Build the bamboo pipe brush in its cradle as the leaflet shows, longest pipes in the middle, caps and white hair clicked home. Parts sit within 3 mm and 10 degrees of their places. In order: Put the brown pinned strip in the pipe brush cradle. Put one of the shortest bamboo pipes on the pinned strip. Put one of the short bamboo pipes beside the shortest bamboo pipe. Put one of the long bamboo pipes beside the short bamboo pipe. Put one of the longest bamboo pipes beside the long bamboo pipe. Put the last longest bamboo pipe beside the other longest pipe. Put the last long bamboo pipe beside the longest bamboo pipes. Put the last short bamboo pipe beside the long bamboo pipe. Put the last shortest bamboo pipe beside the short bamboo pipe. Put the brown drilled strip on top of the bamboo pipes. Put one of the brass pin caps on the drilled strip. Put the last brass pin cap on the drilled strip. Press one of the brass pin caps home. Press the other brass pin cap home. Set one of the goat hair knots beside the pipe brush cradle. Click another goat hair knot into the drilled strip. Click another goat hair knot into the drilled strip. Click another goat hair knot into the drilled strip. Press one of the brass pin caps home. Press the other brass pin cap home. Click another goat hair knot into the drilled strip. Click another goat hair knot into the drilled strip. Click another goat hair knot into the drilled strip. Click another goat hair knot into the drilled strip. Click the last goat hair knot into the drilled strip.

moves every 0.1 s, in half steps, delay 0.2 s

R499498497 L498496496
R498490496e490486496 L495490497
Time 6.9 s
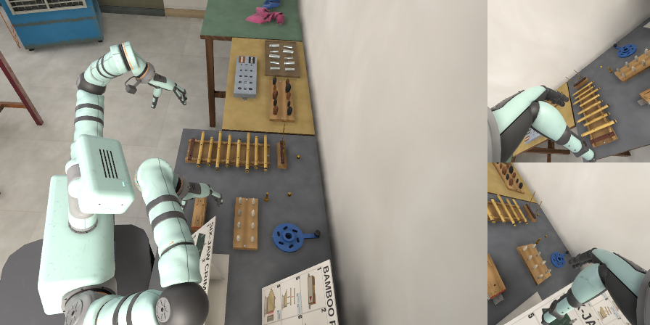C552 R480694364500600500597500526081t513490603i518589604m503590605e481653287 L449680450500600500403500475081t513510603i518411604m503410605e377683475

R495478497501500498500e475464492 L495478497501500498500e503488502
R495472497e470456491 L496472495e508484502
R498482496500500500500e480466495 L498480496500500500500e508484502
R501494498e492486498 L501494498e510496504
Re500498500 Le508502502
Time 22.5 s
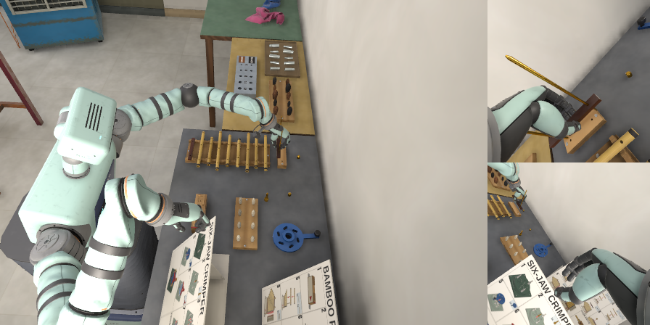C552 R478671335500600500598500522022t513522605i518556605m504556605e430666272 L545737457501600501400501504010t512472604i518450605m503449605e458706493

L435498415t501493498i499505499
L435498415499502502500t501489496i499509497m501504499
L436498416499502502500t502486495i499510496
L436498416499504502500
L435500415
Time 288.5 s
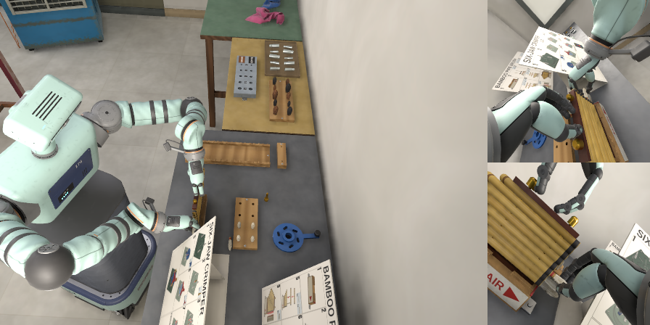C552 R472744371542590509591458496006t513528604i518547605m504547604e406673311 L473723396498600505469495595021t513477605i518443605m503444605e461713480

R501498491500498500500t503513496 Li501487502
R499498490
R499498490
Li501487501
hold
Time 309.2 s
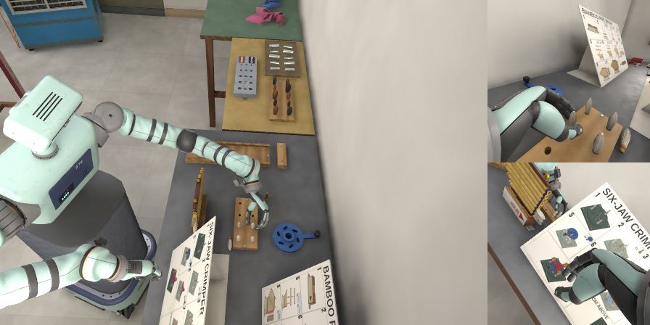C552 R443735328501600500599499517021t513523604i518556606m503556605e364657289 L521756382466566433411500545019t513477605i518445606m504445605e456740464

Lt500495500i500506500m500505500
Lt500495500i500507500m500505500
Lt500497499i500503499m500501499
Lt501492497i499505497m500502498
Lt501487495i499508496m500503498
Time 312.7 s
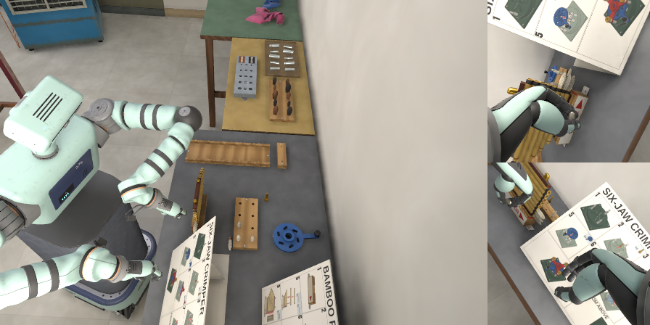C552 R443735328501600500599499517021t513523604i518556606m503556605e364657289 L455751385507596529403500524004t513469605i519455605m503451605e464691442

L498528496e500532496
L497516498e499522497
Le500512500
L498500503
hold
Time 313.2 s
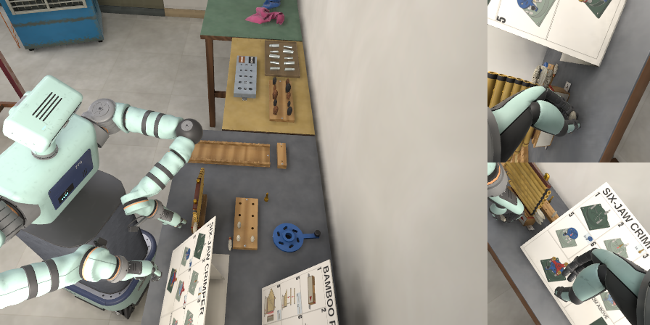C552 R443735328501600500599499517021t513523604i518556606m503556605e364657289 L454762384508595530403500524004t513470605i519455605m503452605e464701439

hold
Rt500498500i500501500m501502501 Lt500493498i499504499m500503499
Lt500499500i500499500m500500501
Lt500501500m500499500
Lt500501500i500498500m500498500
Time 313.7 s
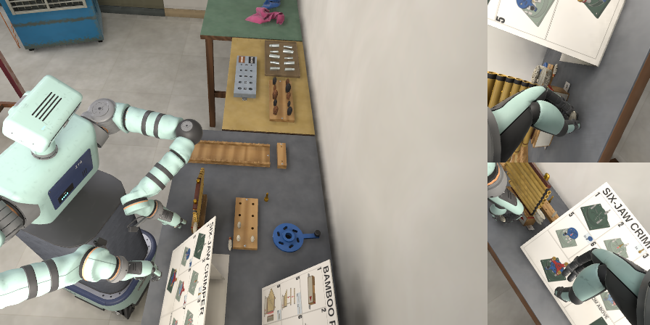C552 R443736328501600500599499517022t513522604i518557606m503557605e364657289 L454762384508595530403500524005t513470605i518455606m503452605e464701439

Lt500502500i500497500m500498500
Lt500502500i500496500m500497500
Lt500506499i500488500m500493500
Li500487500m500495500
Li499487500
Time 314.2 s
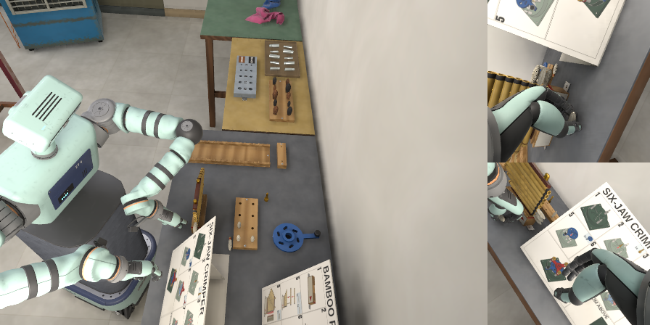C552 R443736328501600500599499517024t513521604i518557606m504558606e364657289 L454763384507595530403500524010t513473605i518453605m503448605e464701439

hold
L499486502i499495500
L499464502i500498500
L500438504500506500500i500503500
L501416510498514503500i500505500e502464534
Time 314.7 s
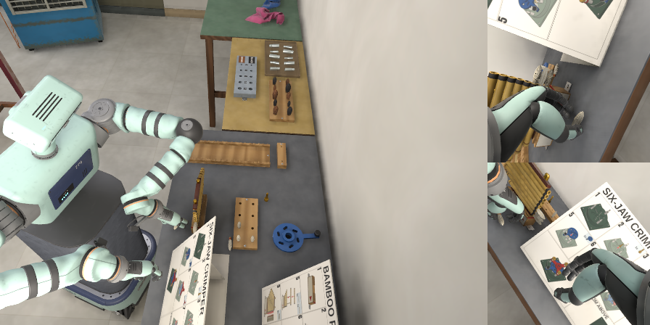C552 R443736328501600500599499517024t513521604i518557606m504558606e364657289 L454761384507595530403500524024t513478604i517438605m503444605e464700440

R499500513500502500500 L501408514496522507500t500499500i500505500e506476555
R503504533500506500500e531506507 L503410518495528509500e506488567
R509510555500512500500e550516507 L506412520494532510500
R512516576502516501500e573512523 L506412520494534510500
R514520588503520499500e586502543 L508414521493534507500
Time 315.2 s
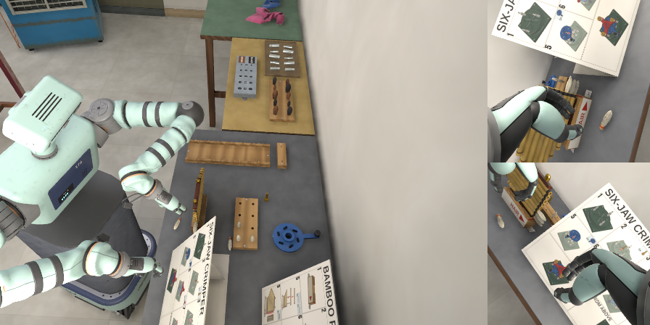C552 R444737332500600500599500514024t513521604i518557606m504558606e367658289 L454738387508597525409496542021t513477604i517443605m503444605e464691450

R514518595501522498500 L510420522493534507500
R514520595501522498500 L514434520494534510500
R514520595503522499500 L521452515494534510500
R515520594503522499500 L529470513494534510500
R515520594503522499500e568500603 L535482512494534510500
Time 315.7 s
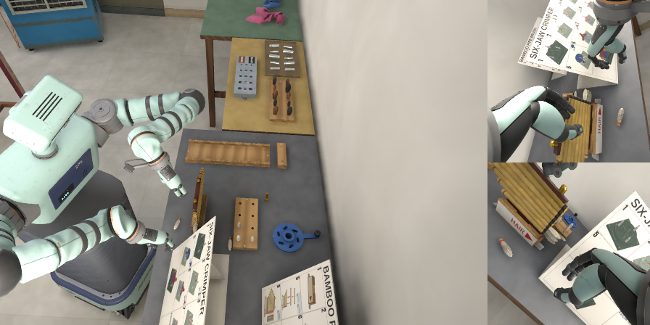C552 R448743357500600501600500494024t513521604i518557606m504558606e389658303 L458718392506598516428493569021t513477604i517443605m503444605e464692467

R513520590503520499500 L537490513495534509500
R512520584503518499500 L537494513493534507500e497560512
R508522564501514498500 L536496510493532507500e497558505
R502526534501508498500 L534500509493532507500
R500520512 L523508505497524505500
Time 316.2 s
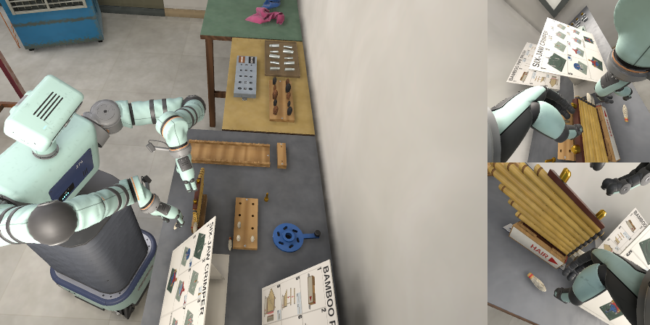C552 R453749381500600502597500475024t513521604i518557606m504558606e407658330 L468715395501600509455492589021t513477604i517443605m503444605e463705475

R499510502 L509524501499512502500
R497500498501500498500 L501530498
L498524499500500500500
L497518501
L496514500
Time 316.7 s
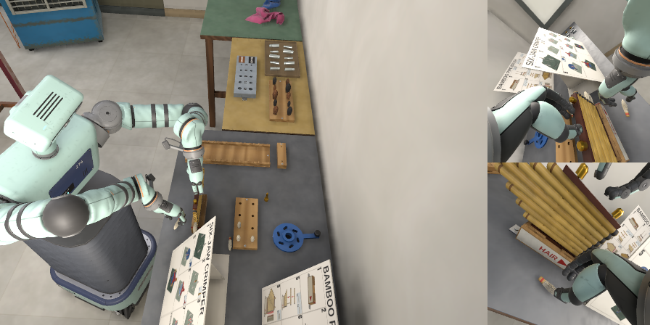C552 R454753384501600503596500473024t513521604i518557606m504558606e410661336 L473720396498600506469493595021t513477604i517443605m503444605e462715476

L497510498
L498510499i500500501
L498510499
Li501498502
hold
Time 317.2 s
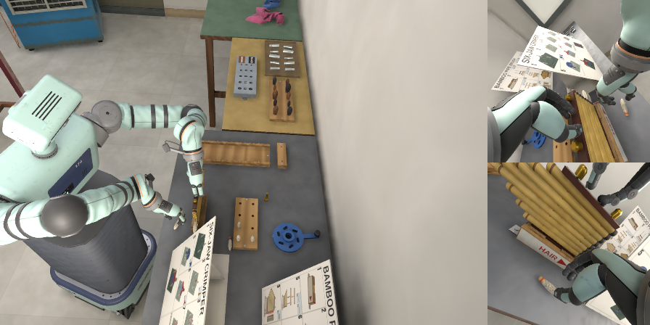C552 R453753384502600503596499473024t513521604i518557606m504558606e410661336 L472723396498600506469494595020t513477604i517446604m503444605e461718476

Li501496502
L499512502i500495502
Li500494502
hold
R500496500 Li501493502
L499512502i501492502
hold
Li501492502
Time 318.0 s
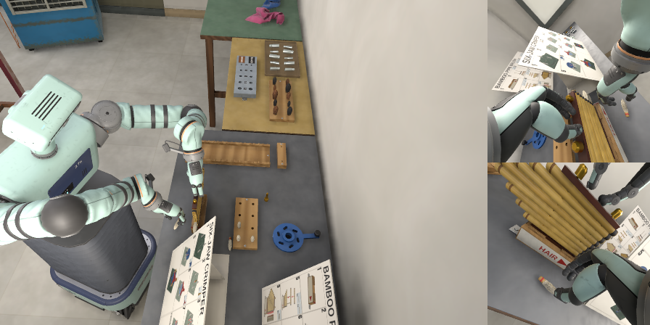C552 R453753384501600503596499473024t513521604i518557606m504558606e410661336 L472723396498600505469495595019t513477604i518447605m503444605e461718476

Li501491502
hold
R499512497500504500500 Li500491502
R499526497502506501500 Li500490502
R498534499502504501500
R498534499500504500500
R500528500
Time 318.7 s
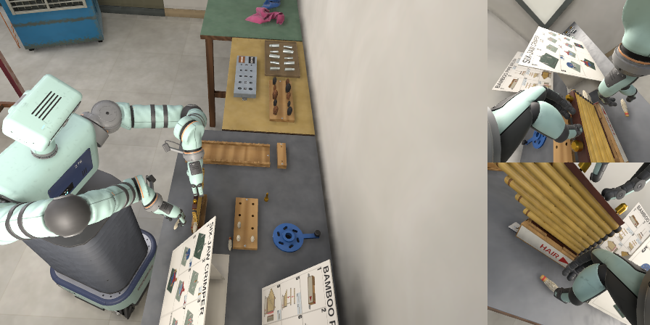C552 R453756384501600503596500471024t513521604i518557606m504558606e412663337 L472723396499600505469495595020t513477604i517445605m503444605e461718476

R500520500 Li501490502
R499510497
Li501489502
Rm499500500
hold
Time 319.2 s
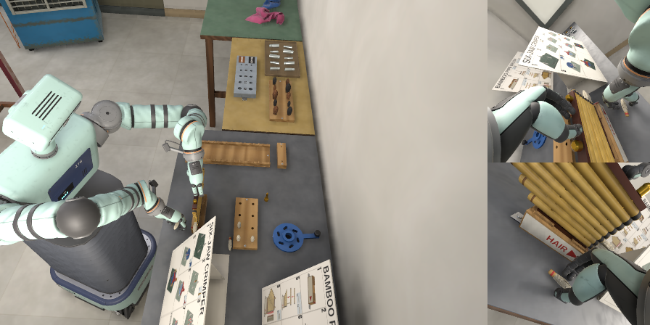C552 R454763384501600503595500469024t513521604i518557606m504557605e414668338 L472723396499600505469495595020t513477604i518445605m503444605e461718476

Rt500503500i500496500m499497500
Rt500505500i500494500m500495500
Rt500505500i500493500
Rt500505500i500493499m500495500
Rt500504500i500493499m500495500 Li501489502
Rt500504500i500493500m500495500
Rt500500499i500499500m500495500 Li501488502
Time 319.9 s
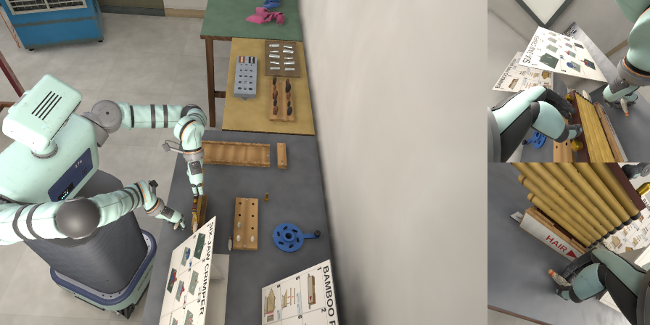C552 R454763384501600503595500469013t513526604i518551606m503552605e414668338 L472723396499600505469495595020t513477604i518445605m503444605e461718476

Rm500495500
Rt500504499i500495498m500499499 Li501488502
Rt501510498i499492498 Li501488503
Rt501515496i499490497m500499498
Rt501515496m501497499
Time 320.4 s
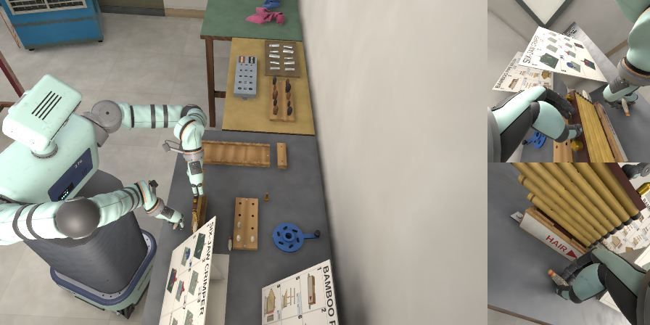C552 R454763384501600503595500469009t513526604i518548605m503547605e414668338 L472723396499600505469495595020t513477604i518444605m503444605e461718476

R499496497i499490496
R499480497t502513496 Li502487501
R500458496m500496498
R503436483
R507420469
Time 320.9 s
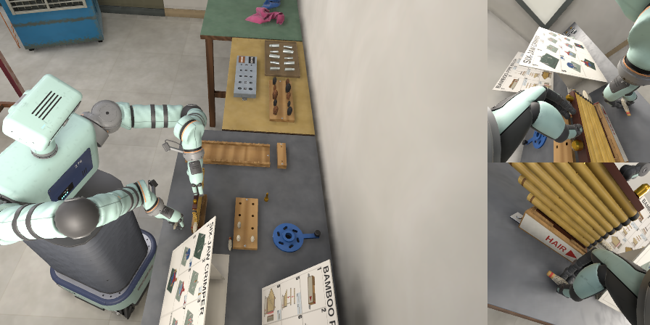C552 R453762384501600503595500469007t512528604i518547606m504548605e414667338 L472723396499600505469495595020t513477604i518445606m503444605e461718476

R511414460
R513416456501498498500 Li501487501
R518432459500492488500
R523450462500486481500
R527472472500482477500
